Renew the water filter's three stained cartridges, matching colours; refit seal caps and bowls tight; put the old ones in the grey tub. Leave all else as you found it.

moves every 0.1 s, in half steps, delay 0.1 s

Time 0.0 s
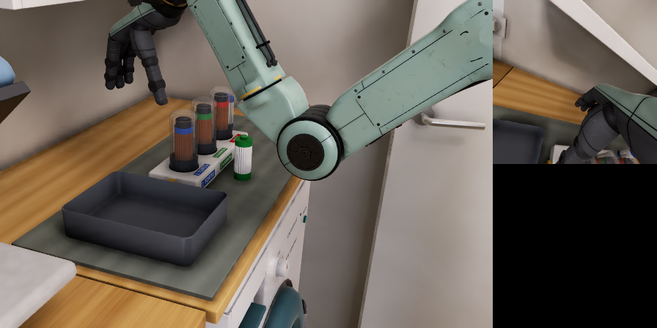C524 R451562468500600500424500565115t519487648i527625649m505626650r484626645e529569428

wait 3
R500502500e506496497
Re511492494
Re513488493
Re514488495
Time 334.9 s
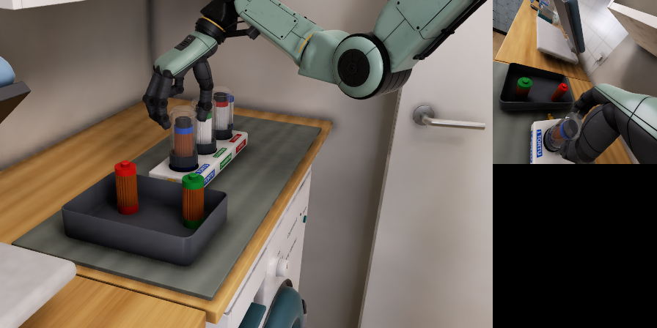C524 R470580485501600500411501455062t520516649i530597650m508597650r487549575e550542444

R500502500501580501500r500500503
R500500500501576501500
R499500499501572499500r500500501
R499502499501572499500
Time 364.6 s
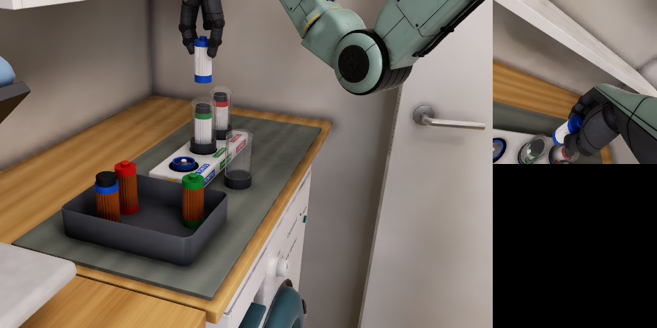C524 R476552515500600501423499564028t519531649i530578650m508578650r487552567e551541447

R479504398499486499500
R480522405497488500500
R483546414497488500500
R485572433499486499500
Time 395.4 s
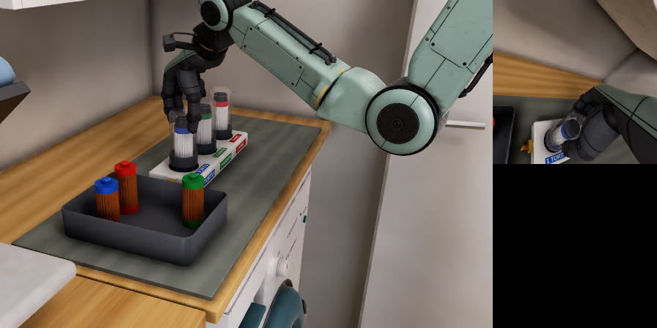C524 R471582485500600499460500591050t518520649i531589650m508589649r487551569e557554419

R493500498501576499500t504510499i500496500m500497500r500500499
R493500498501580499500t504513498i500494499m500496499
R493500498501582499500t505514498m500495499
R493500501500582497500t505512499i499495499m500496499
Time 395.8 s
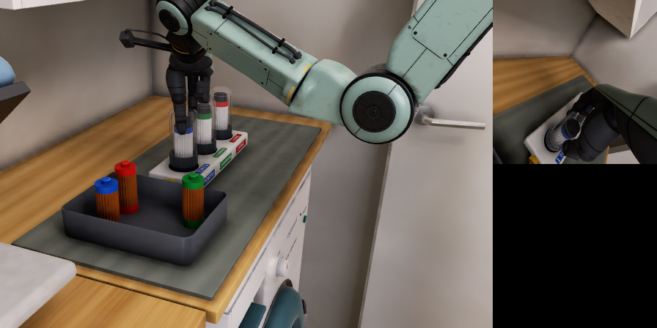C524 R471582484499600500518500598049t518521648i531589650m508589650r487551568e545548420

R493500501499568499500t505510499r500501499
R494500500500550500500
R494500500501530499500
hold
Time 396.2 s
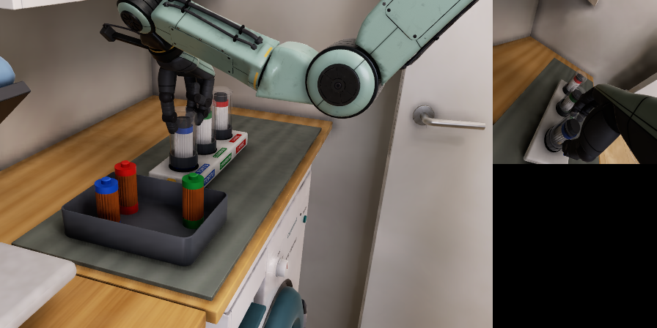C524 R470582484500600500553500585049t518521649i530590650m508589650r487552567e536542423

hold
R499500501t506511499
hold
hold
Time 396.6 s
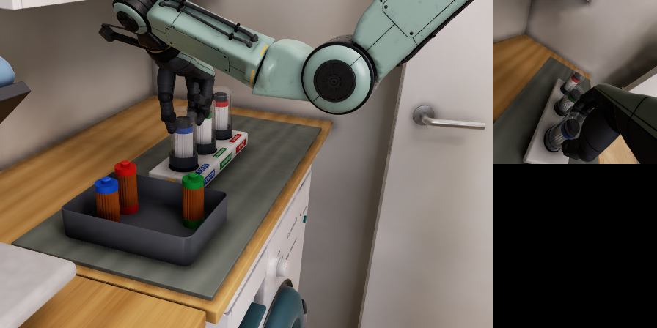C524 R471582484500600500555500584049t519521649i530590650m508589650r487552567e535541423

Rt504511498
hold
R496500501t502506500i500497500m500498500
R493500501500498500500t500500501i500500501m500500501
R493500501500494500500i500501500m500501500
R494500503499490501500t501499500
R496502501499484501500i500501499m500501499
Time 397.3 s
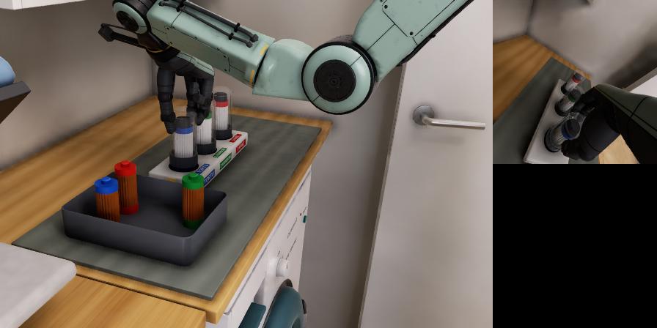C524 R470582484500600500553500585052t519520649i530591650m507591650r487552567e535542423

R497500500500474500500t500499500i500501500
R500500500500454500500t500495500i500505500m500505500r500500501
R501500499500432500500m501506500r500498505
R501500499501420501500t500497499r500499506
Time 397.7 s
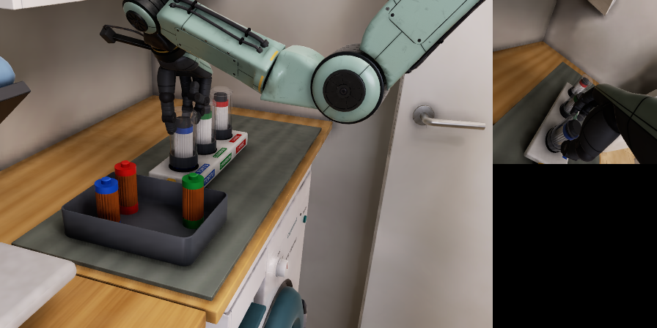C524 R469582485500600499534500594056t519518649i530593650m507593650r487552567e540545422

R503500500501420501500m500501500r500499506
R501500501501422501500r500499506
R501502501499426501500r500498505
R500502500499428501500r500498504
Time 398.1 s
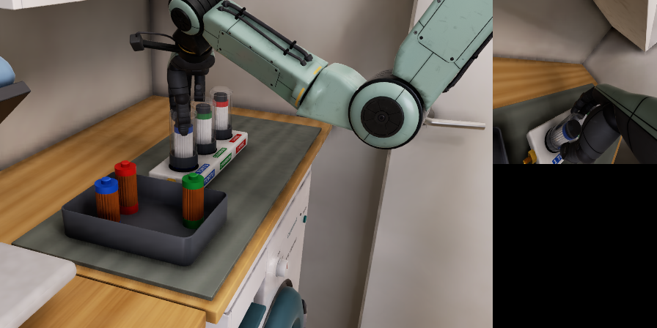C524 R470582484501600500474500597062t519515648i530596650m508597650r487550575e554552419

R500500500500430503500
R501498501500430503500
R503500500499432501500r500500501
R500500500499432501500
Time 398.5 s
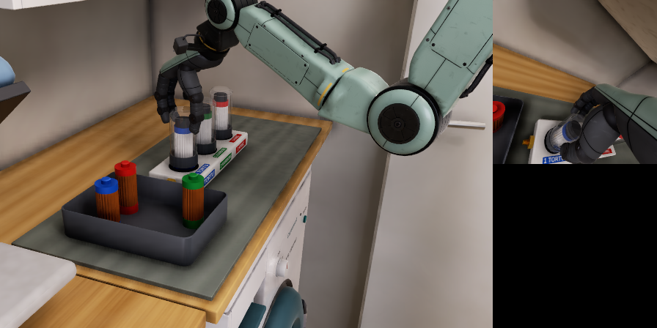C524 R470582484500600501428500570062t519515648i530596650m508597650r487548579e561555421

R499502501499432501500
R501502501499430501500
R501500501497428500500
R501500501499428499500
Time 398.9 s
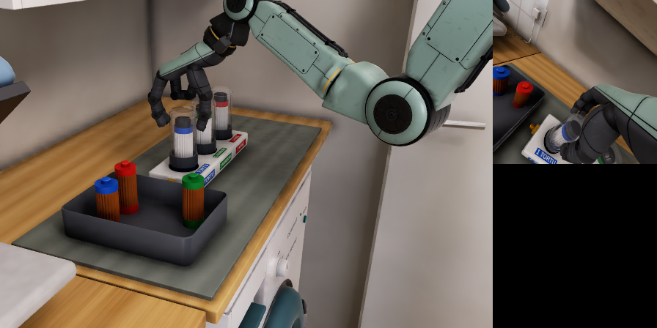C524 R470582484500600501403500524062t519515648i530596650m508597650r487548580e561553427

R500500500499424499500
R500500500497420500500
R500498503497418500500
R501498501497416500500
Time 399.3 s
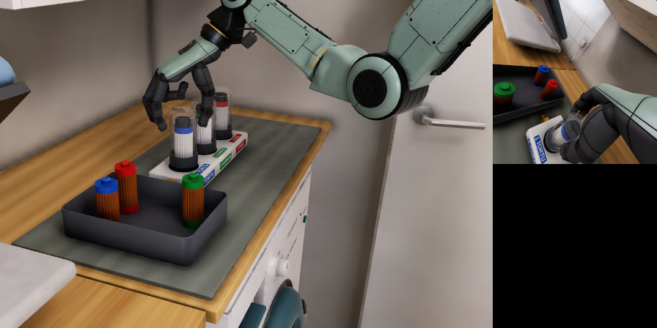C524 R470582484500600501405500467062t519515648i530596650m508597650r487548580e554546439

R500498500499416499500
R500498500499424499500
R500498500499442499500
R501498499499462499500
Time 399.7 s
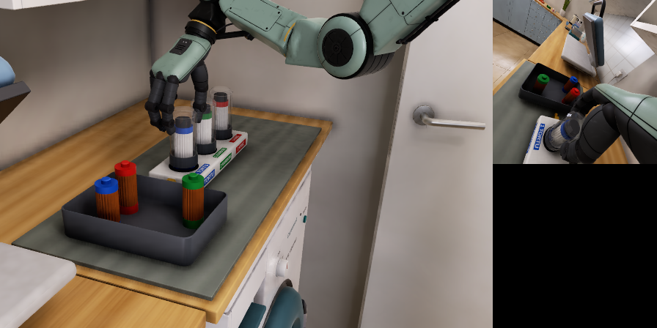C524 R470582485499600501442500419062t519515648i530596650m508597650r487548580e543534450

R501498499499482499500
hold
R500498500500500500500
hold
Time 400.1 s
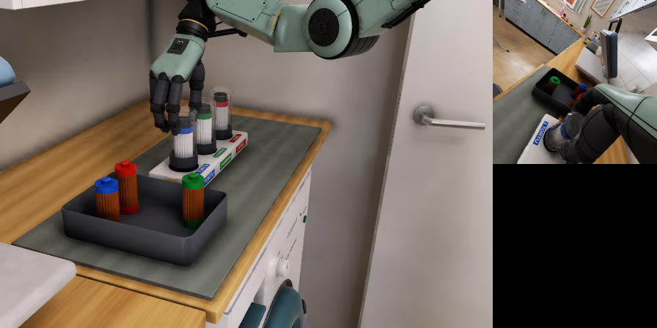C524 R470582484500600500457500410062t519515648i530596650m508597650r487548580e538528453

R500500500t500503500i500498500m500498500
Rt500505500i500495500m500495500
Rt500505500
Rt500504500i500495500m500495500
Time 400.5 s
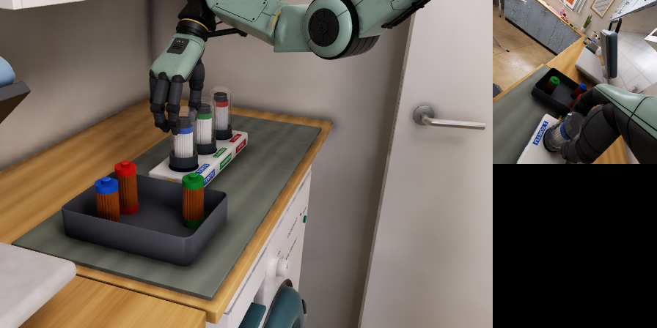C524 R470582484500600500457500410058t520518648i530594650m508595650r487548580e538529453

Rt500499500i501500500m501500500
Rt500506500i500497500m500498500r500500499
Rt501515498i499493499m500494498r500500496
Rt502523496i499489498m500490497
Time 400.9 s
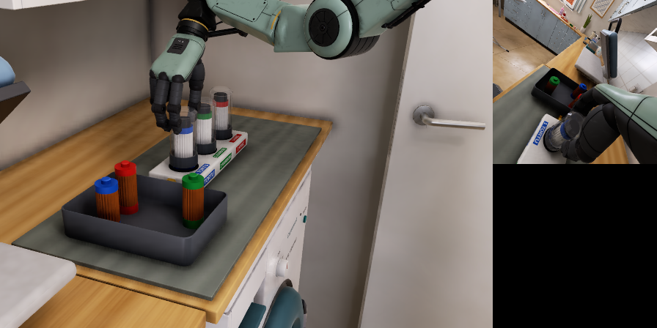C524 R470582485500600500457500410053t519520648i531591650m508591650r487548580e538529453

R500500500500504500500r500500496
R499500499500518500500t502522496i499488498m500491498r500500497
R500500497500536500500t502521496r500500497
R501502499500560500500t502519497i499489499m499493499r500501497
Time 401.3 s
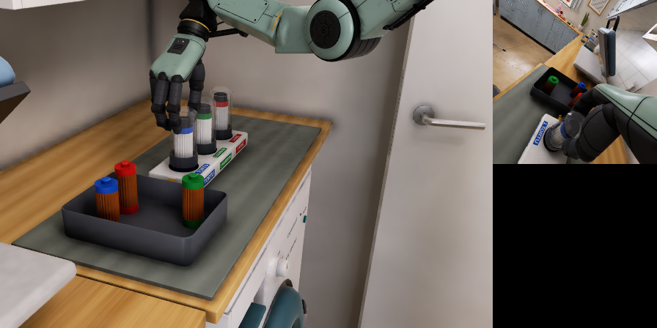C524 R470582485500600500452500412048t519522648i531590650m508588649r487548574e540530453

R501502499500576500500t502517498i499491499m500494499r500501497
R499502499500582500500t502515498i499492499m500495499r500501497
R499502499500584500500t502511499i499495499m500497500r500501497
R500502497501582501500t503508499i499496499m500498500
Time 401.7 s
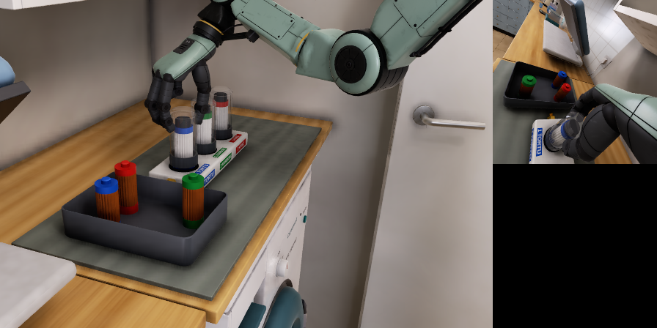C524 R470582485501600500414500448048t518521649i531589650m508588649r487549571e550542444

R499502496501580501500t503506500i499497500m500499500r500501498
R497502497500578500500t503505500r500501500
R497502497500576500500t503507500
R497502497503572500500r500500501
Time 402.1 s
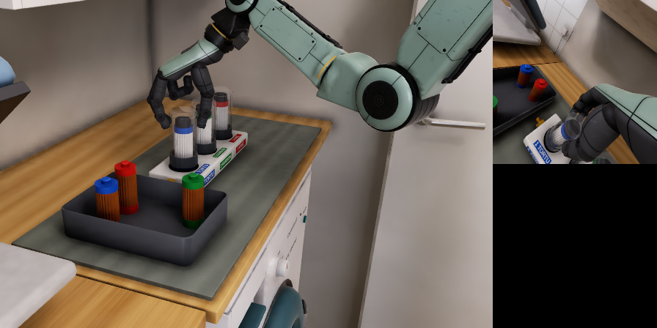C524 R470582485500600499400500507050t518520649i531589650m508589650r487551568e559551431

R497502497503570500500t504507499i500498499
R497502497500570500500m499500500r500500501
R497502497500570500500t504506499r500500502
R497500497501570499500t504510499i500497500m500499500
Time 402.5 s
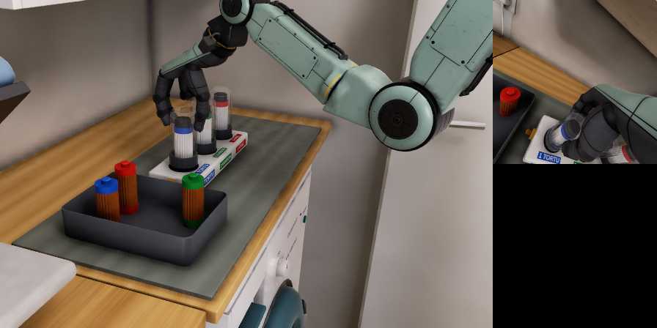C524 R470582485500600499418500558050t518520649i531589650m508589650r487551569e561554423

R494500497501572499500t504514498i499494499m501496499r499500500
R494500497501572499500t505517498i499492499m500494499r500500498
R494500497501572499500t505516498i499493499m500495499r500501498
R493500498501576499500t505514498r500501498
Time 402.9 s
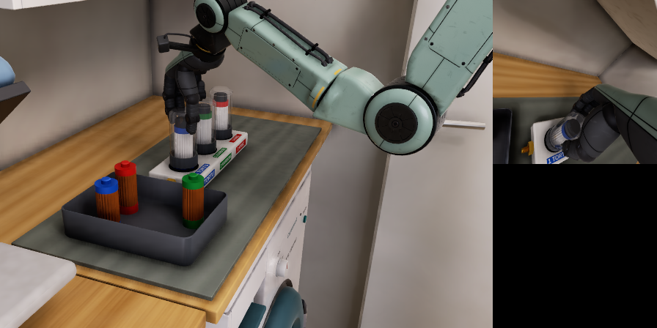C524 R471582485500600499460501592049t518521648i530589650m508589650r486551570e557554419

R493500498501580499500t505511499i500495499m500497499
R493500498501580499500t505510499
R494500500500582497500t505509499i500496499m500498499
R493500501500570497500
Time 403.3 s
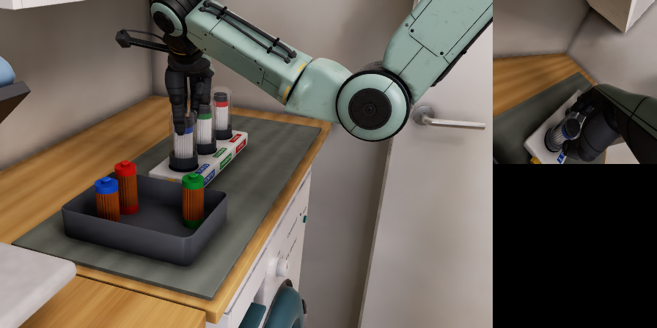C524 R471582484499600500518500598049t518521649i531590650m507589650r486552568e545548420

R493500501500550497500t505510499i499494500m501496500
R494498500501528499500t505513498i499493499m501495499
R496500501500510500500t505515498i499492499m500494499
R494500503t505513498
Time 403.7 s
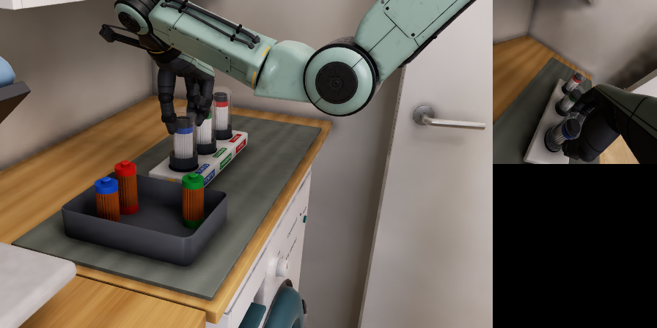C524 R470582484500600501554500584049t518522648i530590650m508590650r486552568e535542423

Rt505511499i499493499m500495499
R499500501
hold
Ri500494499m500496499
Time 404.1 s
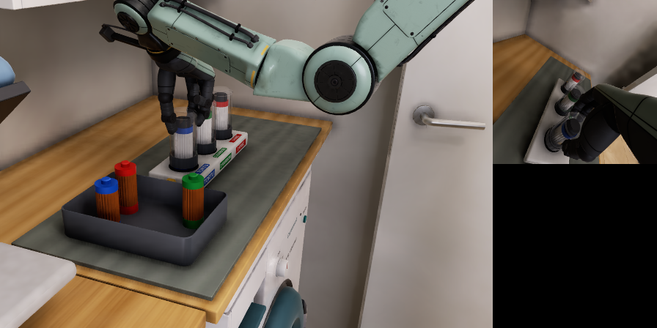C524 R471582484500600500555500584049t519521649i530590650m507589650r486552568e535542423

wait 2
R494500503t502506500i499497500m500498500
R493500501500496500500t499500500i499500500m501500500
R493500501500492500500t500499500i500501500m500501500
R494500503500488500500
